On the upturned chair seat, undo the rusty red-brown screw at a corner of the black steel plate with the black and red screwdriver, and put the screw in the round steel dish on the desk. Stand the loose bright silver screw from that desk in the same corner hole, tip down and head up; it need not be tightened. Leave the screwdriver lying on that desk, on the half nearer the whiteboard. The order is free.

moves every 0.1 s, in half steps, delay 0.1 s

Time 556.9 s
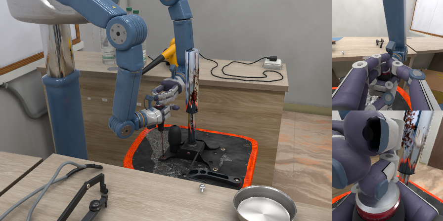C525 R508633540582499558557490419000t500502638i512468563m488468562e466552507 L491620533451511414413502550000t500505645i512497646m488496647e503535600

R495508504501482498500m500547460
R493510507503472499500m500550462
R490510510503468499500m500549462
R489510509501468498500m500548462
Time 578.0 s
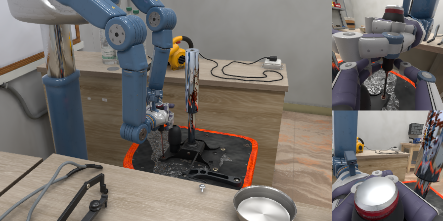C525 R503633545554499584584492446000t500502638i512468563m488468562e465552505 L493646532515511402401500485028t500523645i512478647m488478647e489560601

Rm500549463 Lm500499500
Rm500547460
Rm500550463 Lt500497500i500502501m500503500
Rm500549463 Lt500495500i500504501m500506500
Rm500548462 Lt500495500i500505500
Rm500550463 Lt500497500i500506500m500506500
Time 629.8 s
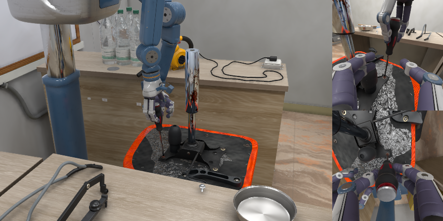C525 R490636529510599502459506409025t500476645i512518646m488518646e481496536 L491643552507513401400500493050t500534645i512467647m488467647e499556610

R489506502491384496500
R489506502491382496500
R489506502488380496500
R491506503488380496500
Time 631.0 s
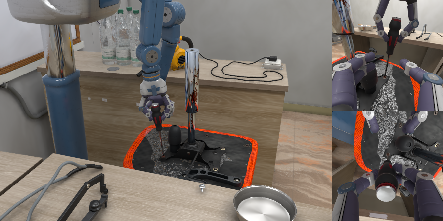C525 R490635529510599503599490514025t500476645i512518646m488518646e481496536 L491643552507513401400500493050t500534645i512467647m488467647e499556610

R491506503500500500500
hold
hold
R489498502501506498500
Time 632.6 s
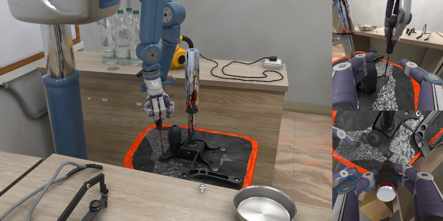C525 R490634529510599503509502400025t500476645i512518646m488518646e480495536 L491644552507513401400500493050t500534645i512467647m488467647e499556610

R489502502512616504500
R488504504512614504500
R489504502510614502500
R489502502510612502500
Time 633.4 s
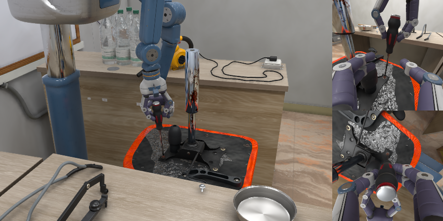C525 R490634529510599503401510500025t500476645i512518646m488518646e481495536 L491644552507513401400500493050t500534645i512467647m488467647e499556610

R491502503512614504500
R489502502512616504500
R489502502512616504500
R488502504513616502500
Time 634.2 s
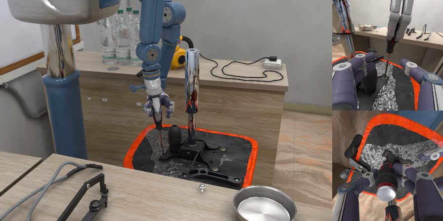C525 R490634529510600502506497600025t500476645i512518646m488518646e480495537 L491644552507513401400500493050t500534645i512467647m488467647e499556610

R489504502513612502500
R489504502509588501500
R488506504506556502500
R489508505504534501500
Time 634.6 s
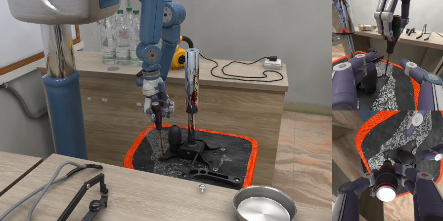C525 R490634529510599502568492573025t500476645i512518646m488518646e481495537 L491644552507513401400500493050t500534645i512467647m488467647e499556610

R491510503503520499500
R489508502503510499500
hold
hold
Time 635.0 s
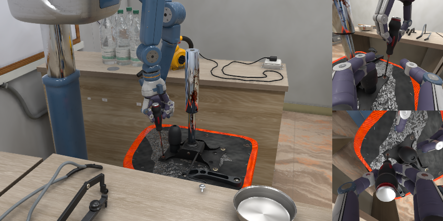C525 R490635529510599503577491563025t500476645i512518646m488518646e481496536 L491643552507513401400500493050t500534645i512467647m488467647e499556610

hold
R489506502500486500500
R489506502497464498500
R489506502494436498500
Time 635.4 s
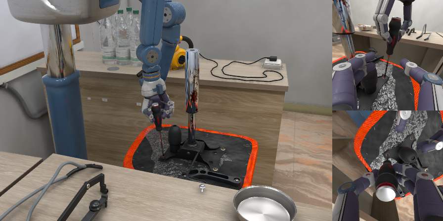C525 R490635529510599503573491568025t500476645i512518646m488518646e481496536 L491644552507513401400500493050t500534645i512467647m488467647e499556610

R489506502492408497500
R491506503490390498500
R491506503488384496500
R491506503488384496500
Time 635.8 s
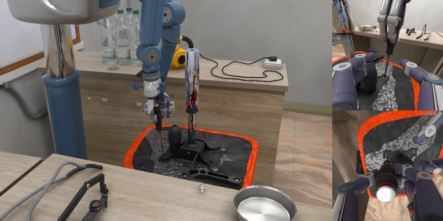C525 R490635529510599502517496598025t500476645i512518646m488518646e481496536 L491644552507513401400500493050t500534645i512467647m488467647e499556610

R491506503491382496500
R489506502490380498500
R489506502488382496500
R491506503488384496500
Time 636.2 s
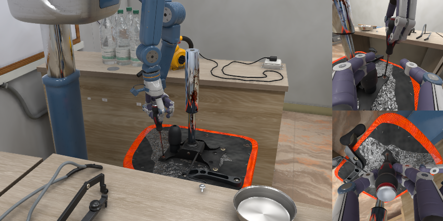C525 R490635529510599502439504579025t500476645i512518646m488518646e481496536 L491644552507513401400500493050t500534645i512467647m488467647e499556610

R491506503491384496500
R491506503490384498500
R489506502490384498500
R489506502490384498500
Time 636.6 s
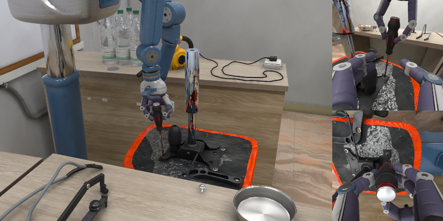C525 R490635529510599502401510510025t500476645i512518646m488518646e481496536 L491644552507513401400500493050t500534645i512467647m488467647e499556610

R489506502491382496500
R489506502491384496500
R489508502489382495500
R489506502488382496500
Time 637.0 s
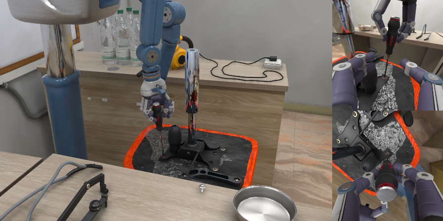C525 R490635529510599503426509433025t500476645i512518646m488518646e481496536 L491644552507513401400500493050t500534645i512467647m488467647e499556610

R489506505490384498500
R491506503490384498500
R491506503489382495500
R489508502489384495500
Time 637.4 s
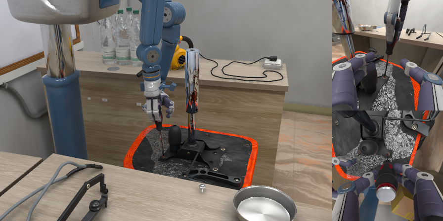C525 R490635529510599503499503400025t500476645i512518646m488518646e481496536 L491644552507513401400500493050t500534645i512467647m488467647e499556610

R489506502490386498500
R489506502490384498500
R492506502490384498500
R491508503491384496500
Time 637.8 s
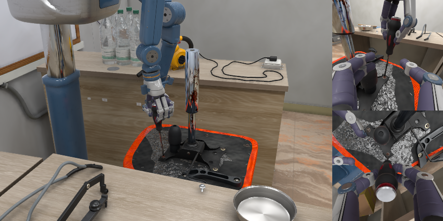C525 R490635529510599502565495424025t500476645i512518646m488518646e481496536 L491643552507513401400500493050t500534645i512467647m488467647e499556610

R491506503489382495500
R488506504491398496500
R489508502494422498500
R491506503496452499500
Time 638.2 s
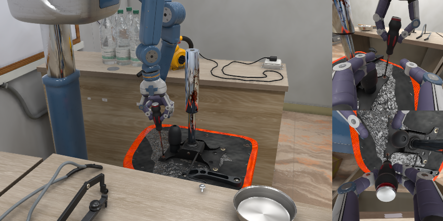C525 R490635529510599503599490499025t500476645i512518646m488518646e481496536 L491643552507513401400500493050t500534645i512467647m488467647e499556610

hold
hold
R489508502
hold
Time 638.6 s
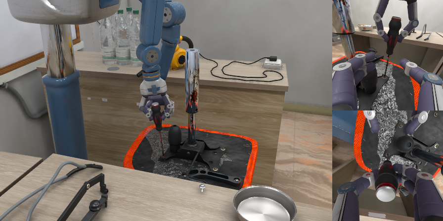C525 R490635529510599502598490514025t500476645i512518646m488518646e481496536 L491644552507513401400500493050t500534645i512467647m488467647e499556610

hold
hold
R489498502502506501500
R489496502502512501500
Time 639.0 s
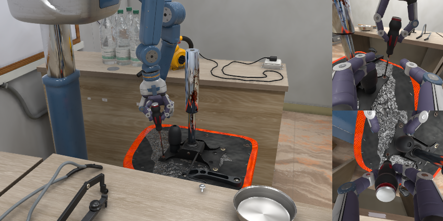C525 R490635529510599502599490513025t500476645i512518646m488518646e481496536 L491643552507513401400500493050t500534645i512467647m488467647e499556610

R489496502504524501500
R489498502504538501500
R489498502509570501500
R489502502510598502500
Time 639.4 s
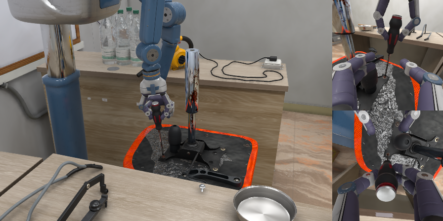C525 R490634529510600502599491491025t500476645i512518646m488518646e480494537 L491644552507513401400500493050t500534645i512467647m488467647e499556610

R489502502512612504500
R488504504512614504500
R489502502513616502500
R488502504512614501500
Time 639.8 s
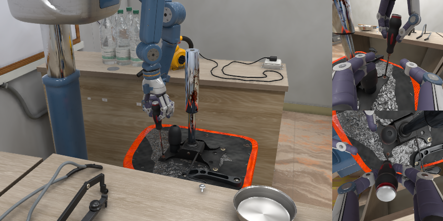C525 R490634529509600503564496424025t500476645i512518646m488518646e480495536 L491644552507513401400500493050t500534645i512467647m488467647e499556610

R489502502512616504500
R489502502512614504500
R489502502512614504500
R488502504512616504500
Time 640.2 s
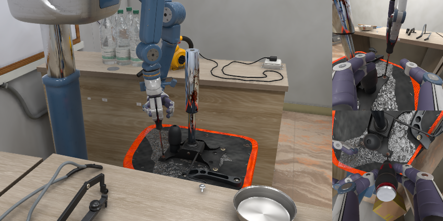C525 R490634529510599503487504401025t500476645i512518646m488518646e480494536 L491644552507513401400500493050t500534645i512467647m488467647e499556610

R489502502512616504500
R489502502510616502500
R487504501512616501500
R486504503513612502500
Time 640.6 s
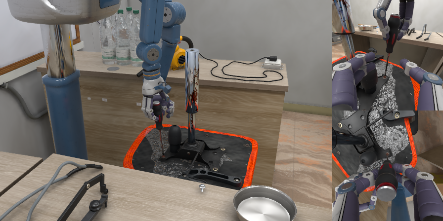C525 R490634529510600502425509435025t500476645i512518646m488518646e480494537 L491644552507513401400500493050t500534645i512467647m488467647e499556610

R488502504513616502500
R491502503512614504500
R489502502512616504500
R489502502512616504500
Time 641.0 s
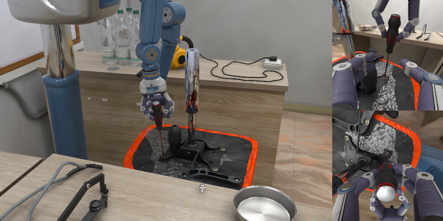C525 R490634529510599502403509521025t500476645i512518646m488518646e480495537 L491644552507513401400500493050t500534645i512467647m488467647e499556610

R489502502512614504500
R489502502513616502500
R489502502513614502500
R488502504513614502500
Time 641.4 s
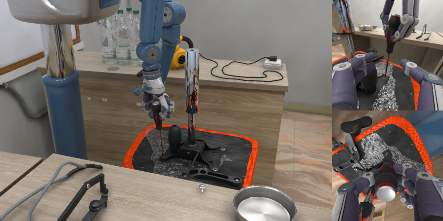C525 R490634529510599502449503586025t500476645i512518646m488518646e480495537 L491644552507513401400500493050t500534645i512467647m488467647e499556610

R489502502512614504500
R489502502512616504500
R489502502512612504500
R488504504513608502500
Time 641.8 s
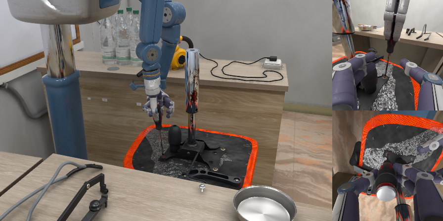C525 R490634529510599502528495596025t500476645i512518646m488518646e480494537 L491644552507513401400500493050t500534645i512467647m488467647e499556610

R489504502510586502500
R489506502506558502500
R491508503504534501500i500481493m500482493
R489512505503520499500
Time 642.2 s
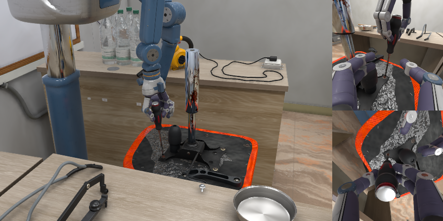C525 R490635529510600502574491567025t500476645i512518646m488518646e481495537 L491644552507513401400500493050t500534645i512467647m488467647e499556610

R489508502503510499500
hold
hold
hold
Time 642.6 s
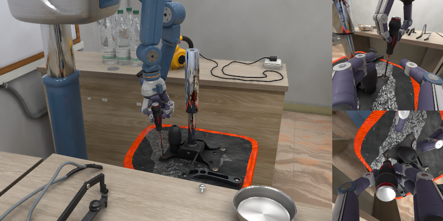C525 R490635529510599503578490562025t500476645i512518646m488518646e481496536 L491644552507513401400500493050t500534645i512467647m488467647e499556610

R489506502498488499500
R488506504497464498500
R488506504494436498500
R491506503491408499500
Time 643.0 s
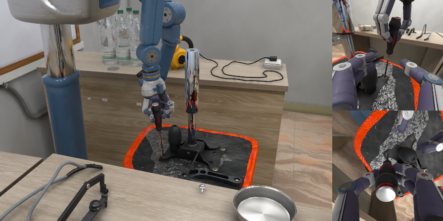C525 R490635529510599503567491574025t500476645i512518646m488518646e481496536 L491644552507513401400500493050t500534645i512467647m488467647e499556610

R491506503490390498500
R491506503490384498500
R489506502490382498500
R489506502489380495500
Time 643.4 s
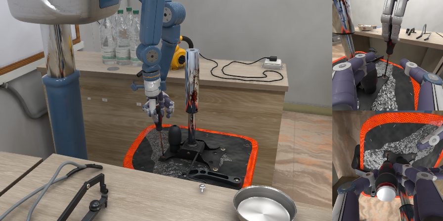C525 R490635529510599502498498600025t500476645i512518646m488518646e481496536 L491644552507513401400500493050t500534645i512467647m488467647e499556610

R489506502489382495500
R489506502490382498500
R491506503490382498500
R491506503488384496500
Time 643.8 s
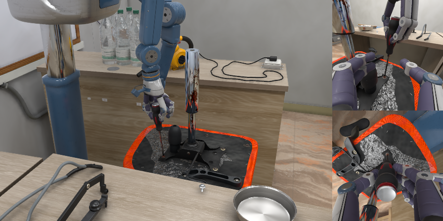C525 R490635529510599503432505573025t500476645i512518646m488518646e481496536 L491644552507513401400500493050t500534645i512467647m488467647e499556610

R489506502488384496500
R489506502490382498500
R489506502490382498500
R489506502491382496500
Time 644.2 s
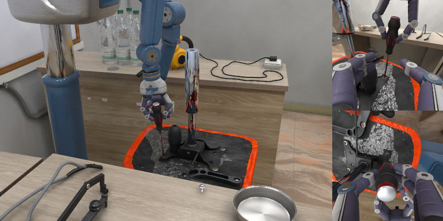C525 R490635529510599503401510490025t500476645i512518646m488518646e481496536 L491643552507513401400500493050t500534645i512467647m488467647e499556610

R488506504491380496500
R489506502488380496500
R489506502488382496500
R489506505490384498500
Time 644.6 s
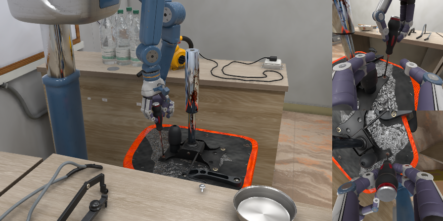C525 R490635529510599503433509426025t500476645i512518646m488518646e481496536 L491644552507513401400500493050t500534645i512467647m488467647e499556610

R491506503490384498500
R489506502489382495500
R489506502491382496500
R489506502490382498500
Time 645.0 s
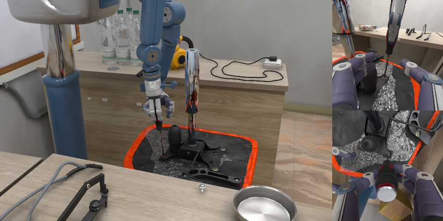C525 R490635529510599502509501400025t500476645i512518646m488518646e481496536 L491643552507513401400500493050t500534645i512467647m488467647e499556610

R491506503488382496500
R488506504488382496500
R488506504490382498500
R491506503490384498500
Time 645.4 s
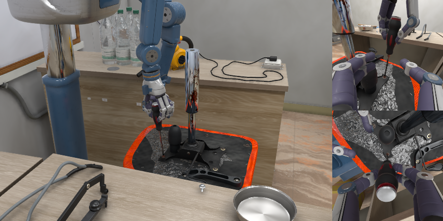C525 R490635529510599502585492448025t500476645i512518646m488518646e481496536 L491643552507513401400500493050t500534645i512467647m488467647e499556610

R492506502492396497500
R489506502494422498500
R489506502497452498500
R488506504498476499500
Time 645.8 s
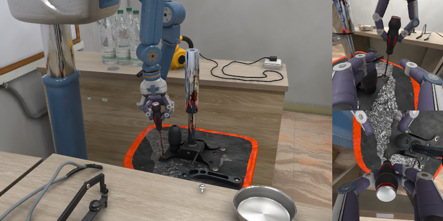C525 R490635529510599502599490509025t500476645i512518646m488518646e481496536 L491644552507513401400500493050t500534645i512467647m488467647e499556610

hold
R489506502
hold
R489500502501502498500
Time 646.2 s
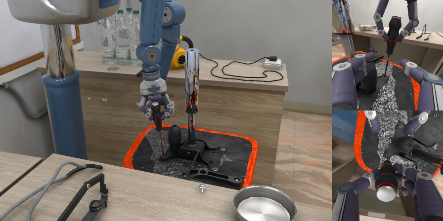C525 R490635529510599503598490515025t500476645i512518646m488518646e481496536 L491643552507513401400500493050t500534645i512467647m488467647e499556610

R489496502502508501500
R489496502503518502500
R489496502504530501500
R486500503507554500500
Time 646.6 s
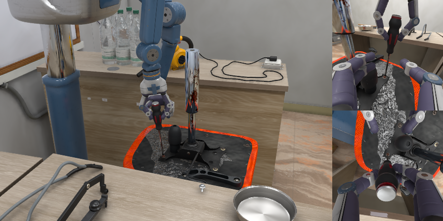C525 R490634529510600503599490506025t500476645i512518646m488518646e480494536 L491644552507513401400500493050t500534645i512467647m488467647e499556610

R486502503509584501500
R488502504512606504500
R489502502512612504500
R489502502512616504500
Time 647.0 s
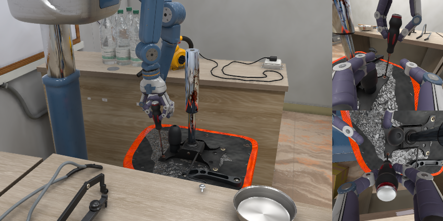C525 R490634529510599503585493447025t500476645i512518646m488518646e480494537 L491644552507513401400500493050t500534645i512467647m488467647e499556610

R489502502512616504500
R489502502512616504500
R489502502512614504500
R488502504512612501500
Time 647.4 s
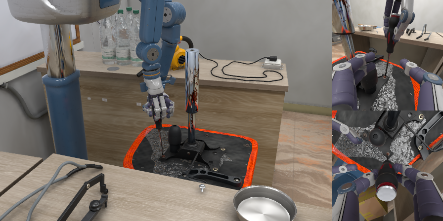C525 R490634529509600503519501402025t500476645i512518646m488518646e480494537 L491644552507513401400500493050t500534645i512467647m488467647e499556610

R489502502512616501500
R488502504512616504500
R489504502514616505500
R489502502512614504500
